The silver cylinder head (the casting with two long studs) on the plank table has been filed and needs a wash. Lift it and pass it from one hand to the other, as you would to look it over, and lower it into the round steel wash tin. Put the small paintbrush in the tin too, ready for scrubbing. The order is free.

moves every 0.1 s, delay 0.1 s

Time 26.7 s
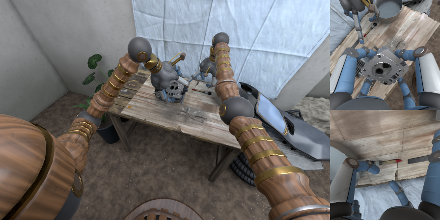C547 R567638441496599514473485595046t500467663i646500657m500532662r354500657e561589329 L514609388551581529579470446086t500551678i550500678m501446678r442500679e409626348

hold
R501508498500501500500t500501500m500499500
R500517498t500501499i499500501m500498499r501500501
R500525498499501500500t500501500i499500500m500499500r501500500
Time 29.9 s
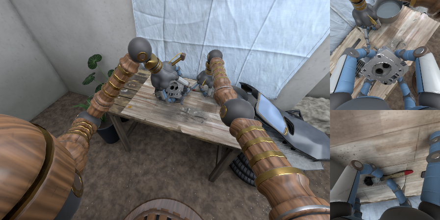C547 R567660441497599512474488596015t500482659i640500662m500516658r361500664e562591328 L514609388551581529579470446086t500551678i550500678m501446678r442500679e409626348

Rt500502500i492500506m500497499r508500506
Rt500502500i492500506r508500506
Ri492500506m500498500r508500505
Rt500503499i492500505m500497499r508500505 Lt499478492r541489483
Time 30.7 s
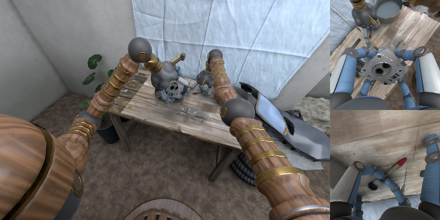C547 R567660442497599512474488596011t500483659i635500666m500514658r367500668e563590328 L514609388551581529579470446086t500551678i550500678m501446678r442500678e409626348

Rt500497500i501500500m500502500
Rt500498500m500502500
Ri499500501
Ri497500502
R500499496t500495501i500499500m500506501r500499500
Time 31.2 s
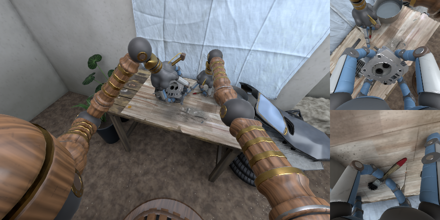C547 R567660441497599512474488596015t500481659i637500665m500516658r365500666e563591328 L514609388551581529579470446086t500551678i550500678m501446678r442500678e409626348

R500498496t500491502i504499496m500511503r497500498
R500498497t500491503i507499494m500512504r492500494
Rt500494502i507500493r492500493
R501497497t500497501i506500495m500505502r493500494
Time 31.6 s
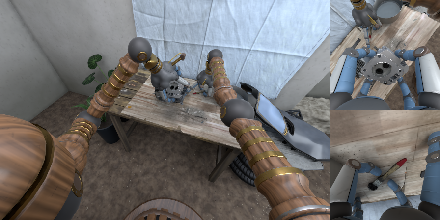C547 R567660441497599512474488596035t500472662i642500661m500527661r359500662e562591328 L514609388551581529579470446086t500551678i550500678m501446678r442500678e409626348

Rt500497501
Rt500498501m500502501
Rr496500497
hold
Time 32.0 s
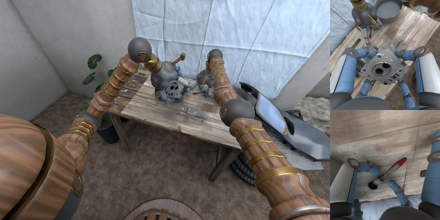C547 R567659441497599512474488596040t500470663i646500658m500530662r356500660e562591328 L514609388551581529579470446086t500551678i550500678m501446678r442500678e409626348

Rt500505500m500495500
Rm500493500
Rt500505500m500495500
Rt500505500m500495500 Lt499479492i479502493r541489484
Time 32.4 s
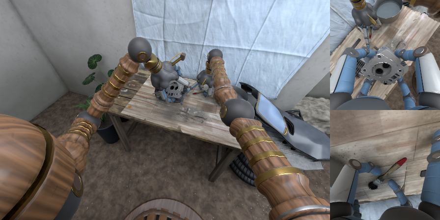C547 R567659441497599512474488596030t500475663i646500658m500525663r354500658e562591328 L514609388551581529579470446086t500551678i550500678m501446678r442500678e409626348

Rt500504500m500496500
Rt500499500m500499500
Rt500503498i498500502m500494497r502500502
Rt500502500i500500499m500498500r499500500
